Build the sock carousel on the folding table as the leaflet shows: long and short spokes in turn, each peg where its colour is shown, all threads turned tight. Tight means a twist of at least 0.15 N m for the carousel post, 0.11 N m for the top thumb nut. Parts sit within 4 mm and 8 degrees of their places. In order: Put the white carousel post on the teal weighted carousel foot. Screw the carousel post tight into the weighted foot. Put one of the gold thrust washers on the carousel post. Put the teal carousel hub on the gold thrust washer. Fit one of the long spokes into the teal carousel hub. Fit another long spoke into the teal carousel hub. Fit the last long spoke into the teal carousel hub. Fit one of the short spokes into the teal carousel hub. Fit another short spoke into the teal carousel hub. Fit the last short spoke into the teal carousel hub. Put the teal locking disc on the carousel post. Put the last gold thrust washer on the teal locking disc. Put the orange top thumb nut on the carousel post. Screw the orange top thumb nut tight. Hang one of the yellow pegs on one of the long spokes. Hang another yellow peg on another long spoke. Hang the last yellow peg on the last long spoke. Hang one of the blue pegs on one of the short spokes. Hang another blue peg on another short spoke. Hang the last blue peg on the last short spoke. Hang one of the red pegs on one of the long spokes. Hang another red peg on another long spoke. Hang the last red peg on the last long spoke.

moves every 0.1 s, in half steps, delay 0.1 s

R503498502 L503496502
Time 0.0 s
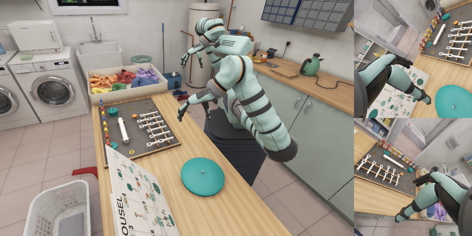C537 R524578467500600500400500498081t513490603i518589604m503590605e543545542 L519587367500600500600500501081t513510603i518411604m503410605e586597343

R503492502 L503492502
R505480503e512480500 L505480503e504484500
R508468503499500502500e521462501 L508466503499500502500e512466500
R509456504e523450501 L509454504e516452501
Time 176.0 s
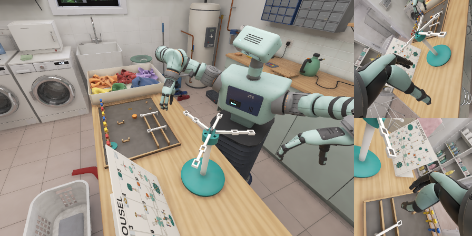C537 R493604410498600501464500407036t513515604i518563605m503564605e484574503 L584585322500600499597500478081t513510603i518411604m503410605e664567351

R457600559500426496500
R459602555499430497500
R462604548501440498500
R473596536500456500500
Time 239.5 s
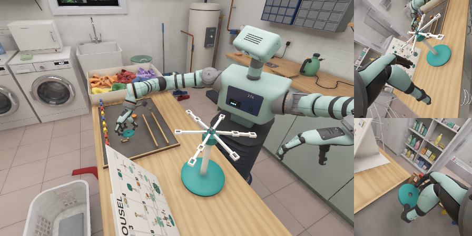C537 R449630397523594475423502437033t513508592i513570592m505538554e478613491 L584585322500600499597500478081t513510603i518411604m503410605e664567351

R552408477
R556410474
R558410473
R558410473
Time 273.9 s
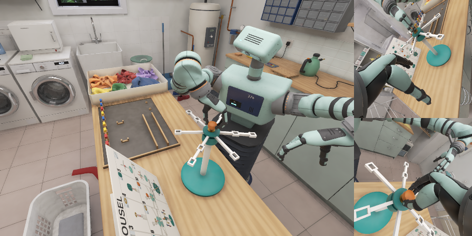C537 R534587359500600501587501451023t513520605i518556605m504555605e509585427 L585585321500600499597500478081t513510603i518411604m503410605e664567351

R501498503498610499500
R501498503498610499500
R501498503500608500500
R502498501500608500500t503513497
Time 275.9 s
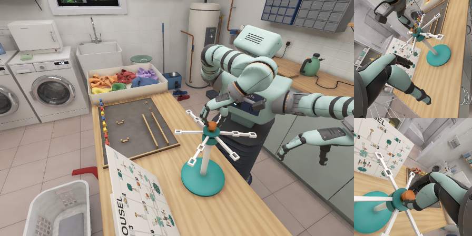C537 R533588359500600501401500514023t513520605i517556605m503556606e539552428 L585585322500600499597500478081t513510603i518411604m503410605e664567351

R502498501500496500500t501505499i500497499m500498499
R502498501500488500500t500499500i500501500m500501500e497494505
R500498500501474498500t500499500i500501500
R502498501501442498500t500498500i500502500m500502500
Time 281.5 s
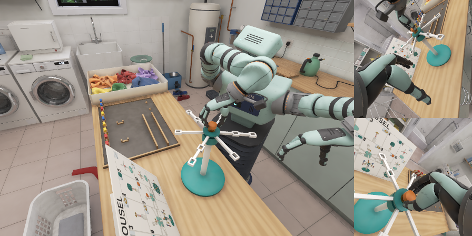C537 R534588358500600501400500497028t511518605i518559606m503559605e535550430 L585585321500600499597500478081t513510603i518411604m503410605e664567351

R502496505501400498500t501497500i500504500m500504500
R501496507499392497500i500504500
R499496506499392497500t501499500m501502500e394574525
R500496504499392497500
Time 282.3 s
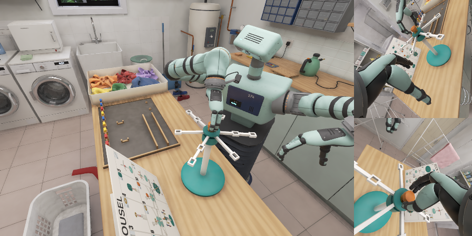C537 R534587359499600500507500400035t512515605i518563606m504563605e499577439 L585585321500600499597500478081t513510603i518411604m503410605e664567351

R500500504502390496500
R500500504502392496500e530538459
R500500504501392498500
R500498504500392500500
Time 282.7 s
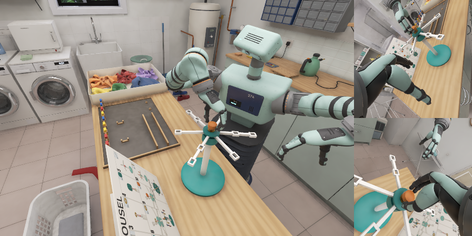C537 R534588359500600501572501430035t512515605i518563606m504563605e502584433 L584585321500600499597500478081t513510603i518411604m503410605e664567351

R500496504500416500500
R502498505500460500500
R502498505
hold
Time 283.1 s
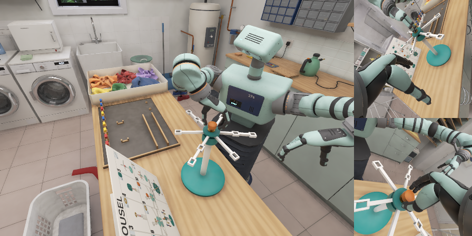C537 R534588359501600500596499473035t512515605i518563606m504563605e513580426 L585585321500600499597500478081t513510603i518411604m503410605e664567351

hold
hold
R502498505499502502500t500504500i500496500m500497500
Rt500506500i500494500m500495500
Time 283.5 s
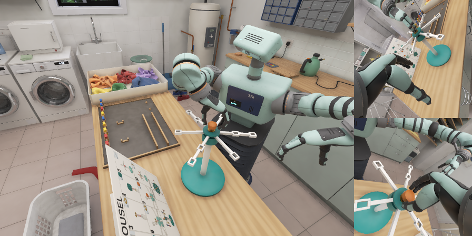C537 R534588359500600500596500472034t512516605i518563606m504563605e513580426 L585585321500600499597500478081t513510603i518411604m503410605e664567351

Ri500494500
Rt500502500i500494500m500495500
R500496504500502500500t500499500i500499500m500495500
R500496504500504500500m500495500
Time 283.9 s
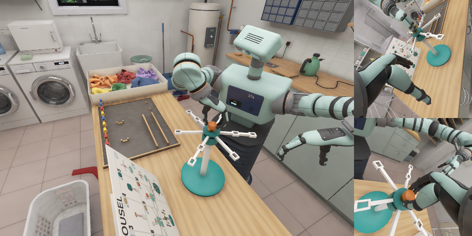C537 R534588359500600500596500472026t512519605i518558606m504558605e513580426 L585585321500600499597500478081t513510603i518411604m503410605e664567351

R500498504500510500500t501505499i500496499m500500499
R500498504499522502500t501510498i500493498m500500499
R500498504500556500500t501512498i500492498m500499499
R500498504498590499500
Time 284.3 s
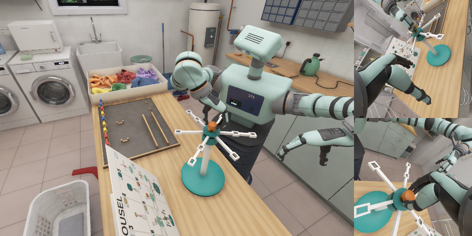C537 R534588359499600501591501458025t512519604i518556605m504557605e511581427 L585585321500600499597500478081t513510603i518411604m503410605e664567351

R500496504498606499500t502511498m500497499
R501496503498608499500t503512497i499492498e465490538
R502496501497608501500t503513497i499490498m500496499
R502498501498610499500
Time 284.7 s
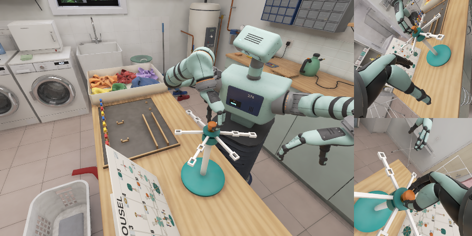C537 R534588359499600501533501406024t512520604i518557605m504557605e500582436 L585585322500600499597500478081t513510603i518411604m503410605e664567351

R501496503498610499500
R501496503497608501500
R502498501499608502500
R502498501500608500500
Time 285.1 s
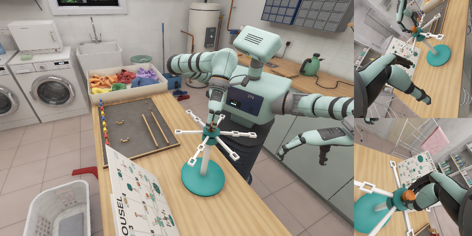C537 R534588359500600500453500412024t512520604i518556606m503557605e503567440 L585585321500600499597500478081t513510603i518411604m503410605e664567351

R500496500499610502500
R499498502499610502500
R499498502499608502500
R499498502501600503500
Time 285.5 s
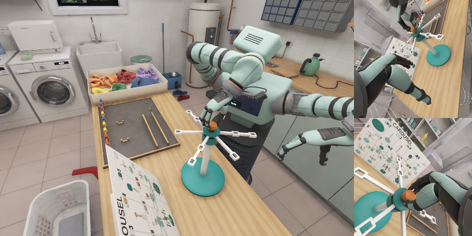C537 R533588359500600500401500486024t511520604i518556606m503557605e531550432 L585585321500600499597500478081t513510603i518411604m503410605e664567351

R501496503499562502500
R501496503499520502500
R500496504500504500500
Rt505513497i499491497
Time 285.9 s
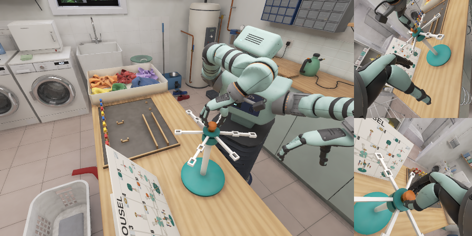C537 R533588359499600500401499515024t511520604i518556606m503557605e541551429 L584585321500600499597500478081t513510603i518411604m503410605e663567351

hold
Rt503510498i499493498m500497499
R501496503500496500500t501503500i500497500m500499500
R501496503500494500500t499499500i501500500m500501500
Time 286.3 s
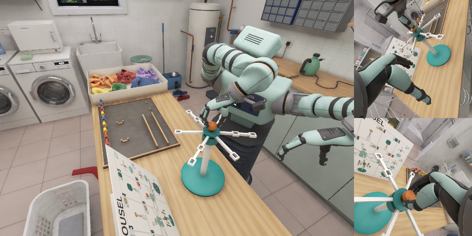C537 R533588358499600500401499514025t512520605i518557606m503557605e540551429 L585585321500600499597500478081t513510603i518411604m503410605e664567351

R501496503500488500500t499499500i500501500m500501500
R501498503501474498500t500498500i500502500m500502500e468502506
R501500503501442498500t500498500i500503500m500503500
R500498504501410498500t500495500i500506500m500505500
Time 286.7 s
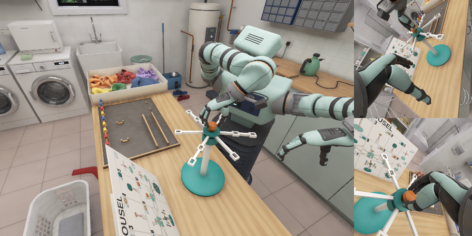C537 R534588358499600500400500497028t511518605i518558606m503559606e537550430 L585585321500600499597500478081t513510603i518411604m503410605e664567351

R501496507500394500500t501497500m500505500e382542535
R501496507500390500500t501499500m500502500
R500498504501392498500
R501498503501392498500
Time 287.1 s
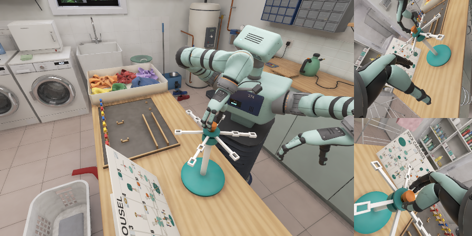C537 R534588359499600500432500426036t512515605i518564606m503564606e513557437 L584585322500600499597500478081t513510603i518411604m503410605e664567351

R503498504501392498500t501500500i499499500
R502498505501392498500
R499500506501392498500
R497500505501392498500e500566473
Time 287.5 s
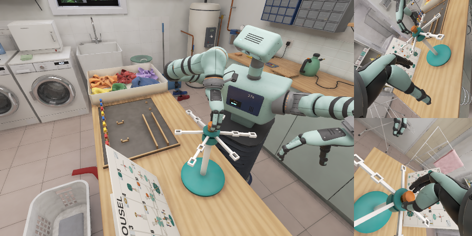C537 R534587359498600500518500402035t513515605i517563606m503563606e499578439 L585585321500600499597500478081t513510603i518411604m503410605e664567351

R498500504501392498500
R500500504503392499500
R500500504503392499500
R501498503501398498500
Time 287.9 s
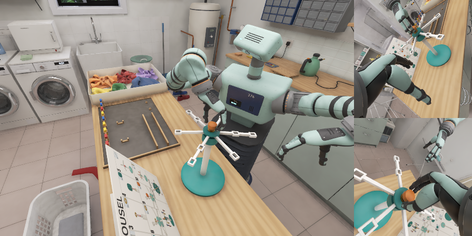C537 R533588359499600500585501447035t513515605i517563606m503563606e506583430 L585585321500600499597500478081t513510603i518411604m503410605e664567351

R503498504500436500500
hold
R501496507499498502500
hold
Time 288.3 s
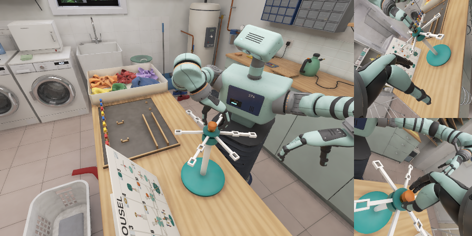C537 R534588359500600500596500473035t513515605i517563606m503563606e513579426 L585585321500600499597500478081t513510603i518411604m503410605e664567351

hold
R499498502t500503500i500494500m500496500
R499498502502502501500t500506500i500492500m500494500
R500498504i500492500m500494500
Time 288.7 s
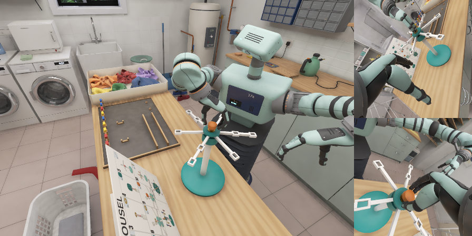C537 R533588359500600500596500472032t513516605i517560606m503561606e513579426 L585585321500600499597500478081t513510603i518411604m503410605e664567351

Rt500505500i500497499m500494500
R499498506500502500500t500500499m500494500
R499498506500504500500t500502500i500496499m500499500
R500498504498510499500t501507499i500491499m500498499
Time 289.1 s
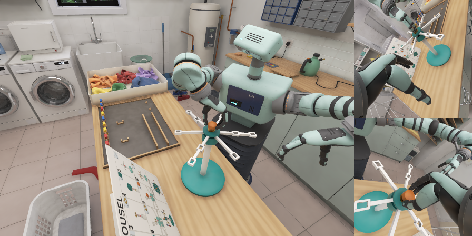C537 R534588359499600501596501470026t512518605i517558606m503556606e513579426 L585585321500600499597500478081t513510603i518411604m503410605e664567351

R500498504498522499500t501512498i500489498m500497498
R499498506500556500500t502515497i500488497m500495498
R498498504500590500500t502515496
R498498504500606500500e450510546
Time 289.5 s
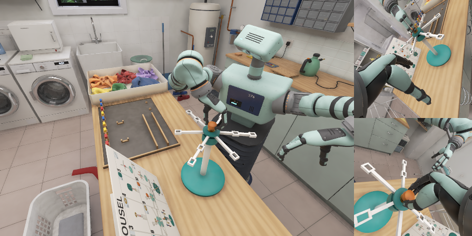C537 R534588359499600501582501442023t512520605i518556606m503555605e507582430 L585585321500600499597500478081t513510603i518411604m503410605e664567351

R500498504498608499500
R501496503498608499500t503513497m501496498
R501496503498610499500
R501498503499610502500
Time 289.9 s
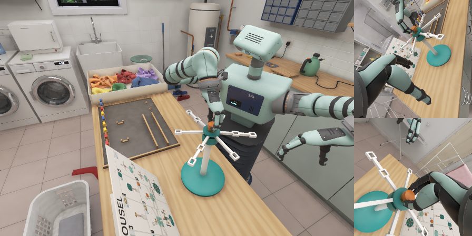C537 R534588359500600501503501400023t512520605i519556606m503556605e499575440 L584585321500600499597500478081t513510603i518411604m503410605e664567351

R502496501499610502500
R502496501499610502500
R501498503499608502500e580430475
R501498503499608502500
